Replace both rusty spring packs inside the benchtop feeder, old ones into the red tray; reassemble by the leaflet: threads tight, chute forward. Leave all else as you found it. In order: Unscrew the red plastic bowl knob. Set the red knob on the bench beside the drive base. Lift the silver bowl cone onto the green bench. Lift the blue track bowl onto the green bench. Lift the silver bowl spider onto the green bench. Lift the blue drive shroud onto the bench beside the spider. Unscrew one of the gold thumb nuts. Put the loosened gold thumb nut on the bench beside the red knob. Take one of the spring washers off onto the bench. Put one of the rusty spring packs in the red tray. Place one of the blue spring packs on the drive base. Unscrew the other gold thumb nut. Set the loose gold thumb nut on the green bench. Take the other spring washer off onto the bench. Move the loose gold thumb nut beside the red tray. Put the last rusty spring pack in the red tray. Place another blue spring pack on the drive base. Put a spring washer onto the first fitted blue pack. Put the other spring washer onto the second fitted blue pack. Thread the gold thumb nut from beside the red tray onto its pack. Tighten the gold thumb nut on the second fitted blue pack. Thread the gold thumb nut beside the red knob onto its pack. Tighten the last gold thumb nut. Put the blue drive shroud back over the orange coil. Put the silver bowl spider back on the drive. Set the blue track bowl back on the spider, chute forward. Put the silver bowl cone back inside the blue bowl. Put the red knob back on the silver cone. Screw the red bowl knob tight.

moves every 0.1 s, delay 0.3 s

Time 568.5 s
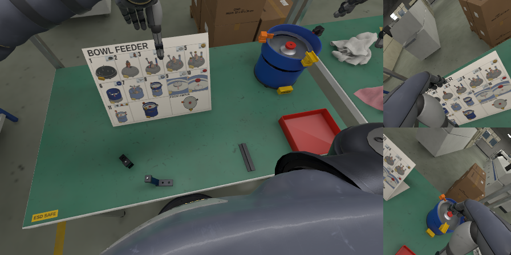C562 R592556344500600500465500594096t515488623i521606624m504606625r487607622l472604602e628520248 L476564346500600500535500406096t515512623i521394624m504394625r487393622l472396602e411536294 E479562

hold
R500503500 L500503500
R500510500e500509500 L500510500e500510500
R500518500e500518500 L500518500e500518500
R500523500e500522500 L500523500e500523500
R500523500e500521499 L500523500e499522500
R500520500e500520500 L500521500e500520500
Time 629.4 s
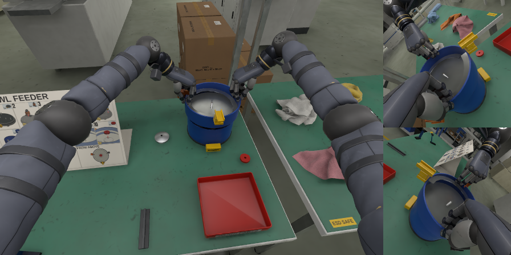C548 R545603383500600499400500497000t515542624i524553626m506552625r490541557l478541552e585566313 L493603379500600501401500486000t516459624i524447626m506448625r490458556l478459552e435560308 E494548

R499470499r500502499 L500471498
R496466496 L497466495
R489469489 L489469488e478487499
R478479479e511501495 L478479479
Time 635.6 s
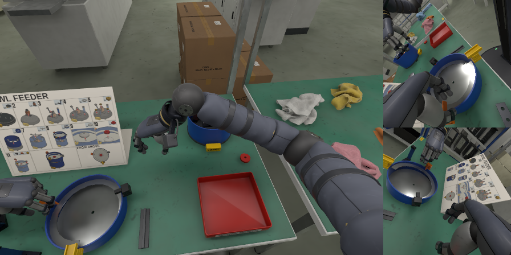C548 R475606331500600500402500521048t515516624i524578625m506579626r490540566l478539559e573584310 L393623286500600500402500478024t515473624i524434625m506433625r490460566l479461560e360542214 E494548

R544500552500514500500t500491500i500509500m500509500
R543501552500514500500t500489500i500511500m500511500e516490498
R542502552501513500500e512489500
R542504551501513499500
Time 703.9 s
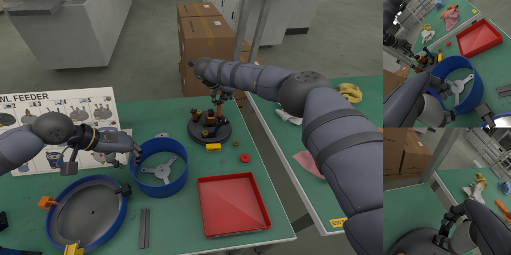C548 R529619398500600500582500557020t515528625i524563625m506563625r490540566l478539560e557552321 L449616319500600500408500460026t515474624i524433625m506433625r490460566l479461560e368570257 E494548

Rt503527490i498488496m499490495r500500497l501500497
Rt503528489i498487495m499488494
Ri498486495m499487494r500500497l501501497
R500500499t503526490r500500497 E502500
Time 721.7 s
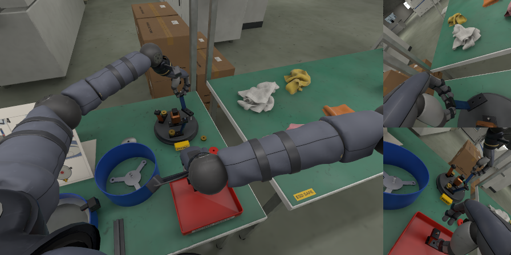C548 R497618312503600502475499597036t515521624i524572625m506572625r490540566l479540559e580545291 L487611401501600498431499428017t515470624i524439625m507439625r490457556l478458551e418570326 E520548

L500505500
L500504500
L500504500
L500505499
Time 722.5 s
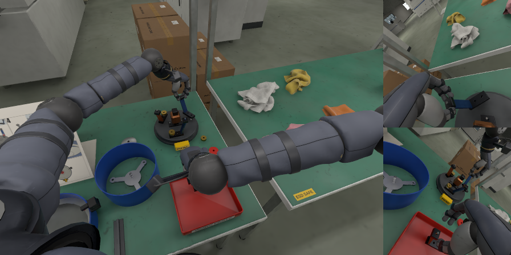C548 R497618312503600502475499597036t515521624i524572625m506572625r490540566l479540559e580545291 L488615401501600498430500429016t515470624i524439625m507439625r490457556l478458551e418572325 E520548

L501508498
L501508499
L501508498
L501498499t506474490
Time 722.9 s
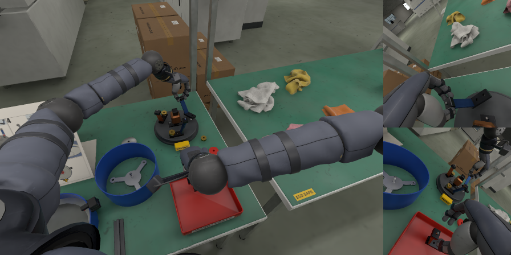C548 R497618312503600502475499597036t515521624i524572625m506572625r490540566l479540559e580545291 L488617402502600498430500429016t514470624i524440625m507438626r490457556l478458551e418572325 E520548

hold
hold
hold
hold
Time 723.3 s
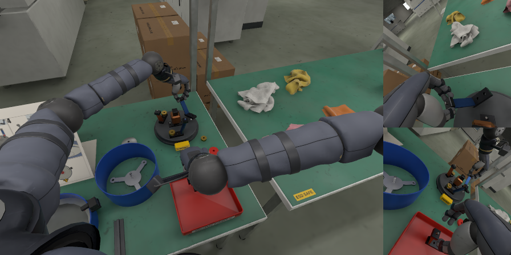C548 R497618312503600502475499597036t515521624i524572625m506572625r490540566l479540559e580545291 L488617401501600498430499429016t515470624i524439625m507438626r490457556l478458551e418572325 E520548

hold
L502497499501500502500
L502493499502500504500
L502491500503501505500
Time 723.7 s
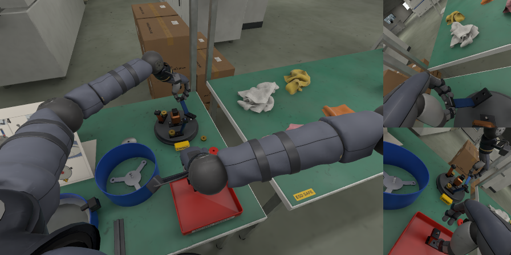C548 R497618312503600502475499597036t515521624i524572625m506572625r490540566l479540559e580545291 L487617401501600498430499429017t515470624i524439625m507438626r490457556l478458551e418572326 E520548

L501491501503501505500
L501491501503501505500
L500491501503500505500
L500494500
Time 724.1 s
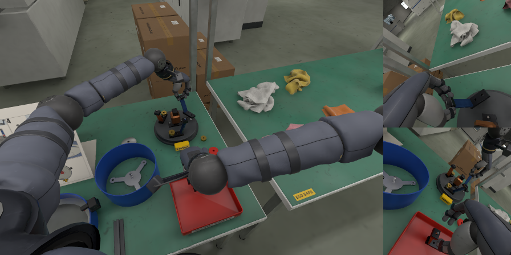C548 R497618312503600502475499597036t515521624i524572625m506572625r490540566l479540559e580545291 L488614401495600501429497429017t516470624i524439625m507439625r490457556l478458551e419570326 E520548

hold
hold
hold
L500500501
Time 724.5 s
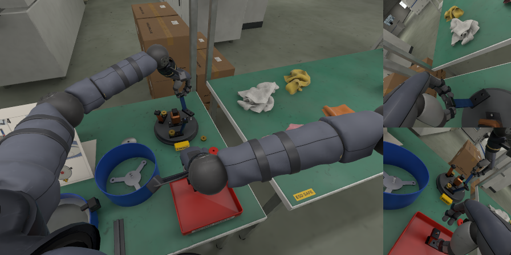C548 R497618312503600502475499597036t515521624i524572625m506572625r490540566l479540559e580545291 L488612402490599504430496429017t516470624i524439625m507439625r490457556l478458551e419568327 E520548

L500501501500501500500
L501502501
L500504500499500500500
L500505500
L500505500
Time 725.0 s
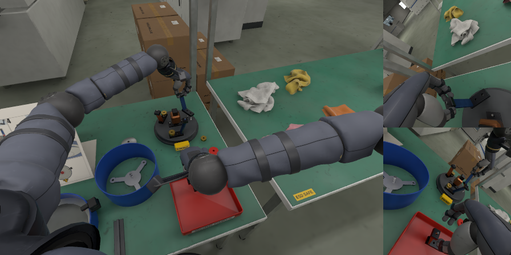C548 R497618312503600502475499597036t515521624i524572625m506572625r490540566l479540559e580545291 L488613402490599504429496430017t516470624i524439625m507439625r490457556l478458551e420569327 E520548

L501505499
L500505499
L500504499
L500504500
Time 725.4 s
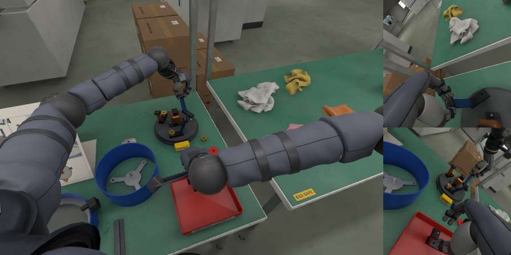C548 R497618312503600502475499597036t515521624i524572625m506572625r490540566l479540559e580545291 L488615402490599503429495430017t516470624i524439625m507439625r490457556l478458551e420570327 E520548

L500504500
L500505500
L500505500
L500505500
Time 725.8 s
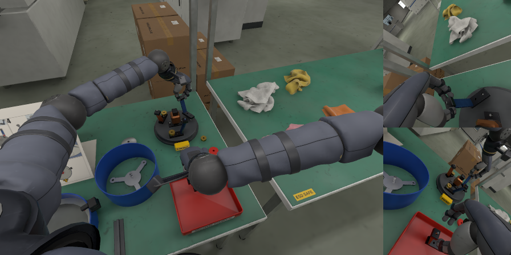C548 R497618312503600502475499597036t515521624i524572625m506572625r490540566l479540559e580545291 L488617402490599503429495430017t516470624i524439625m507439625r490457556l478458551e420570327 E520548

L500503500
hold
L500500499
hold
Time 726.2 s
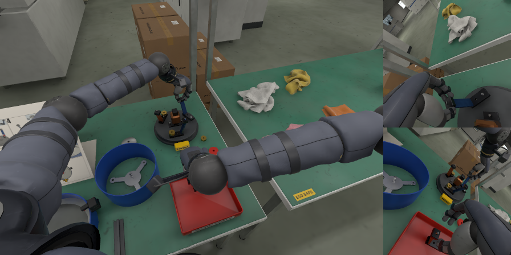C548 R497618312503600502475499597036t515521624i524572625m506572625r490540566l479540559e580545291 L488619402490599503429495430017t516470624i524439625m507439625r490457556l478458551e421571327 E520548

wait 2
L500499500t502486496i499507498m499507498
L500498500t499500500i500501500m500501500
Lt500502500i500499500m500499500
Lt500502500i500497500m500497500
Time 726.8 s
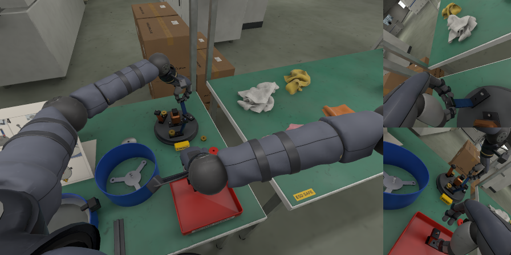C548 R497618312503600502475499597036t515521624i524572625m506572625r490540566l479540559e580545291 L488619402490599503429495430017t516470624i524439625m507439625r490457556l478458551e420571326 E520548

Lt500503500i500496500m500496500
L500499500t500507500i500491500m500490500r500501502l500501501
L500493500r500503503l500502505
L500486500i499494500r500502506l500501504
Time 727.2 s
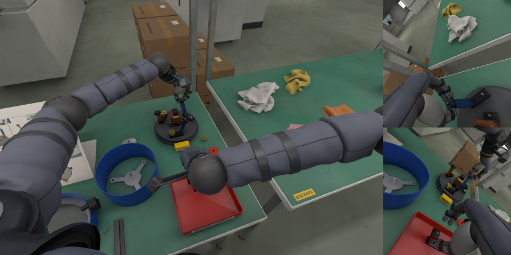C548 R497618312503600502475499597036t515521624i524572625m506572625r490540566l479540559e580545291 L488619402490599503429495430022t516473624i524436625m507436626r490457556l478458551e420571327 E520548

L500478499t499501501r500501504l501502504
L500475499r500500503l501501504
L500483500t499499500r500500502l501501504
Lr500500502l500499503
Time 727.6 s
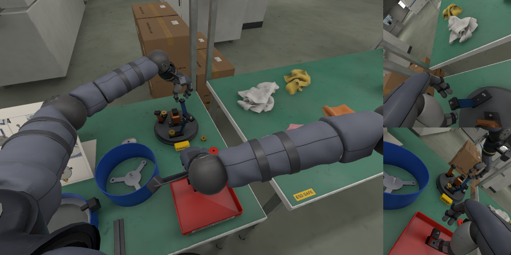C548 R497618312503600502475499597036t515521624i524572625m506572625r490540566l479540559e580545291 L488615402490599503429495430037t516480624i524428626m507427626r490460560l478460555e420569327 E520548

L501500500r500500502l500500502
Lr500500502l500500501
Lr500500502
Lr500500502 B500500492
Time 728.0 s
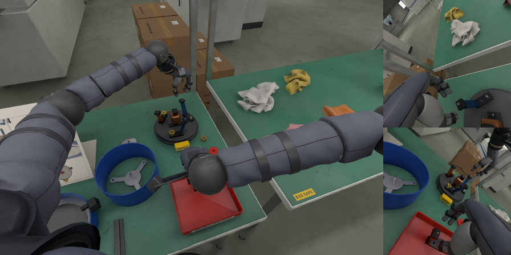C548 R497618312503600502475499597036t515521624i524572625m506572625r490540566l479540559e580545291 L488609402490599503429495430037t515479624i524428626m507427626r490459563l479461559e420568328 E520548

Lm499500499 B500500479
B500500464
R503500500 L503500500 B500500451
B500500439
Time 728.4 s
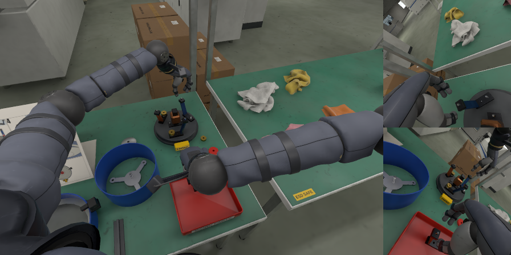C548 R498618312503600502475499597036t515521624i524572625m506572625r490540566l479540559e581545290 L488609402490599503429495430037t515479624i524428626m507427626r490460565l478461559e422568328 E520548

L503499499 B500500432
B500500428
B500500427
B500500429
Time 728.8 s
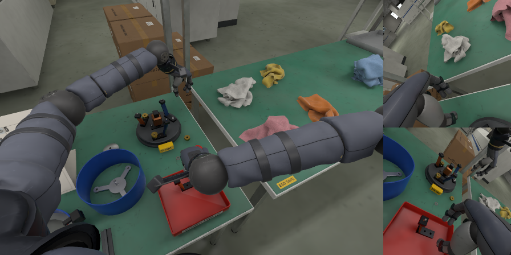C548 R498618312503600502475499597036t515521624i524572625m506572625r490540566l479540559e582545289 L488609402490599503429495430037t515479624i524428626m506427625r490460566l478461559e423568329 E520548

B500500434
B500500443
B500500454
L498500500 B500500468
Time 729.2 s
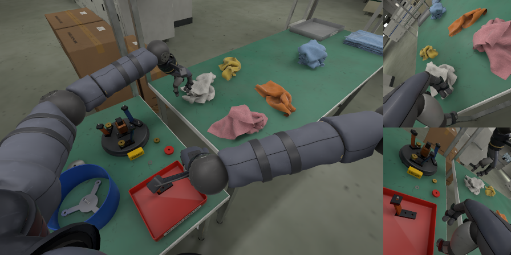C548 R498618312503600502475499597036t515521624i524572625m506572625r490540566l479540559e582545289 L488609402490599503429495430037t515479624i524428626m506427625r490460566l478461559e423568329 E520548

L497500500 B500500483
R498500500 L497500500
L497500500
hold
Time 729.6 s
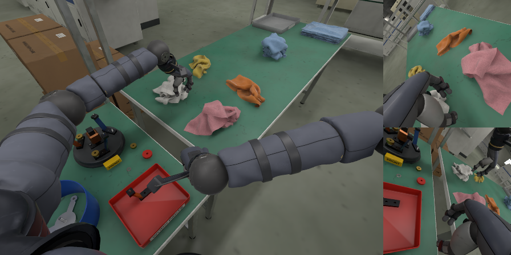C548 R497618312503600502475498597036t515521624i524572625m506572625r490540566l479540559e580545291 L488609402490599503429495430037t515479624i524428626m506427625r490460566l478461559e420568328 E520548

hold
hold
hold
Lt500504501i499495501m500504498
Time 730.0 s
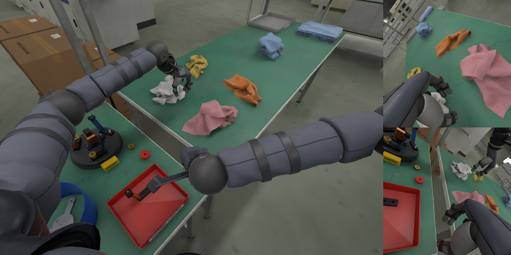C548 R498618312503600502475499597036t515521624i524572625m506572625r490540566l479540559e580545291 L488609402490599503429495430037t515479624i524428626m506427625r490460566l478461559e420568327 E520548

Lt500514502i497484502m499516488
Lt500525501i495474500m499528468
Lt500528498i494473497m500523458
Lt500520497i494482496m501512464
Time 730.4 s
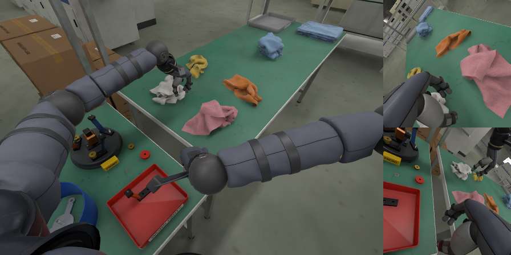C548 R497618312503600502475499597036t515521624i524572625m506572625r490540566l479540559e580545291 L488609402490599503429495430039t515481625i523425626m506430624r490460566l478461559e420568327 E520548

hold
Lm501500492
hold
L498498499m500500499
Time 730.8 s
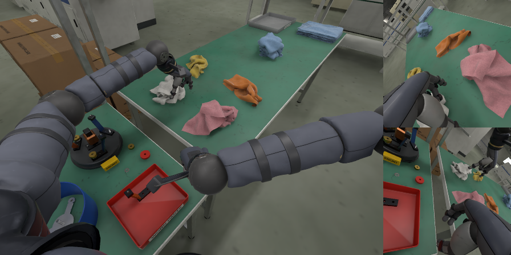C548 R497618312503600502475499597036t515521624i524572625m506572625r490540566l479540559e580545291 L488609402490599503429495430069t515510624i516395624m506456579r490460566l478461559e420568327 E520548

L490489495499500500500
L478480491498500501500
L462477485497501501500
L450481479496501501500
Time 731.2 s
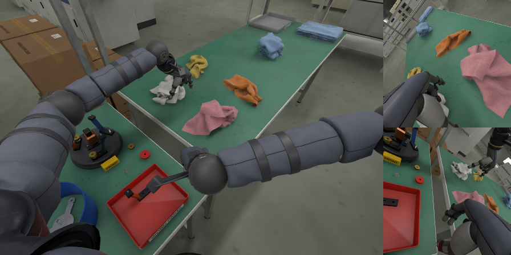C548 R497618312503600502475499597036t515521624i524572625m506572625r490540566l479540559e580545291 L487609402490599503429495430072t514512623i515394624m506456574r490460566l478461559e418567327 E520548

L444486476495500501500
L442489475494501501500
L442492475494501502500
L442495475494501502500
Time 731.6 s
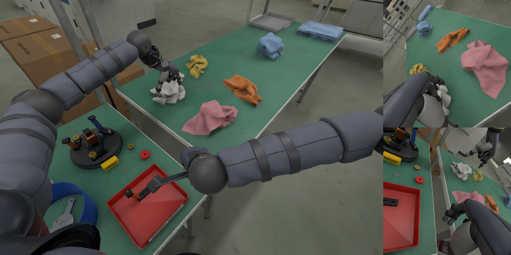C548 R497618312503600502475499597036t515521624i524572625m506572625r490540566l479540559e580545291 L470600395489599499429491431072t515512623i515394624m506456574r490460566l478461559e403563320 E520548

L441497475494501501500
L441500475494501502500
L441501475494501502500
L442503475494501502500
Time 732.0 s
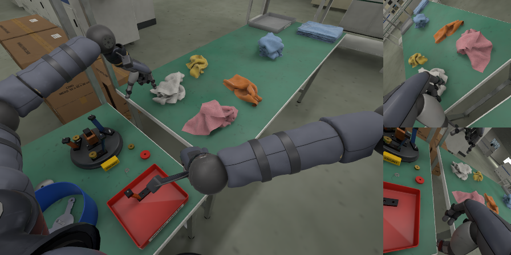C548 R497618312503600502475499597036t515521624i524572625m506572625r490540566l479540559e580545291 L445597384486599491428484432072t515512623i515394624m506456574r490460566l478461559e387559307 E520548

L442506476494500502500
L442509476494500502500
L442512476495501501500
L443516476495501501500
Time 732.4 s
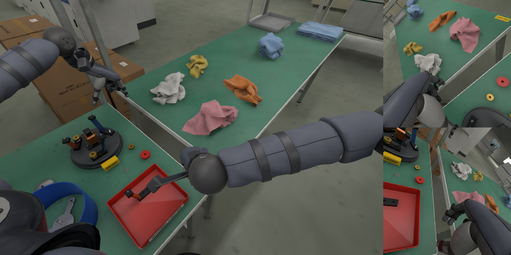C548 R497618312503600502475499597036t515521624i524572625m506572625r490540566l479540559e580545291 L419598373484597484428477435072t515512623i515394624m506456574r490460566l478461559e376553293 E520548

L446522477495501502500
L450528479495501502500
L458535483496500502500
L468540487497500501500
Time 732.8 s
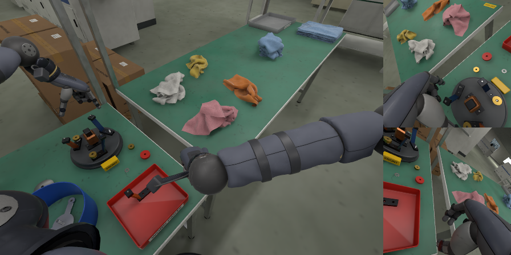C548 R497618312503600502475499597036t515521624i524572625m506572625r490540566l479540559e580545291 L394604362482596477427471438072t515512623i515394624m506456574r490460566l478461559e371546283 E520548

L482537492
L493529497
L498521499500500501500
L500516499
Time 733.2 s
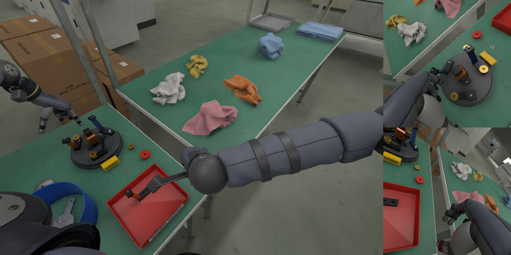C548 R497618312503600502475499597036t515521624i524572625m506572625r490540566l479540559e580545291 L378619355480594472428466440072t515512623i515394624m506456574r490460566l478461559e370546281 E520548

hold
L501502500
hold
hold
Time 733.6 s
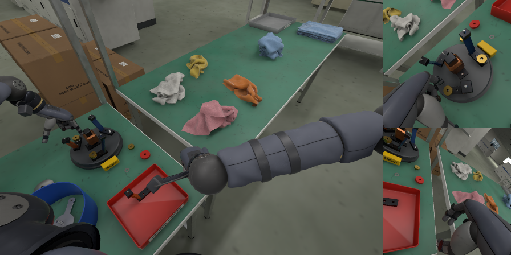C548 R497618312503600502475499597036t515521624i524572625m506572625r490540566l479540559e580545291 L377628355479594471428466440072t515512623i515394624m506456574r490460566l478461559e370547283 E520548

hold
L500500500
L495500501
L488501502
L484502500
L485501496
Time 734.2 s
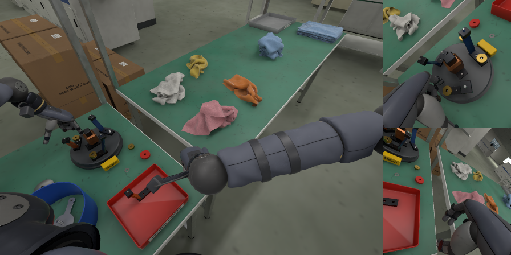C548 R497618312503600502475499597036t515521624i524572625m506572625r490540566l479540559e580545291 L376628355479594472428466440072t515512623i515394624m506456574r490460566l478461559e371548283 E520548

L488500492
L492499489i501501501
L497500487i502503501
L502500486
